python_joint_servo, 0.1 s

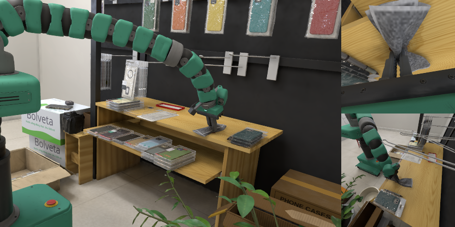R joints 15 31 12 4 20 17 -43, 759 -396 520, 42 -3 -91, 10 99 1, 8. Torso joints 118. Camera -264 -962 854, 76 60 -24, 63 -77 8
arm.servo_j([0.259, 0.547, 0.213, 0.069, 0.349, 0.297, -0.746])
arm.gripper.move(0.008)
torso.move(0.118)

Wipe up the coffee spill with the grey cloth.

arm.servo_j([0.305, 0.590, 0.205, 0.002, 0.376, 0.346, -0.721])
arm.gripper.move(0.007)
